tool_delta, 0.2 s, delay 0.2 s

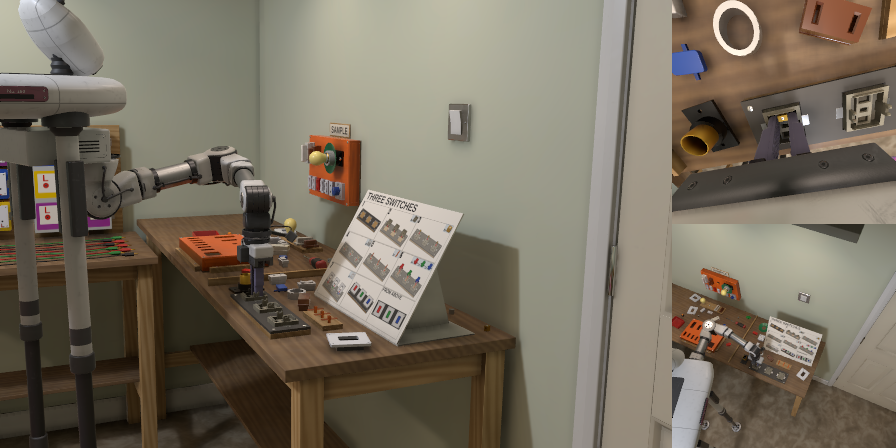R -185 464 1717, 0 100 0, 40 0 -92, 14. Base. Camera 1348, 0 17 99, 100 -1 0

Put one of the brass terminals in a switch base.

R510487469499502505501
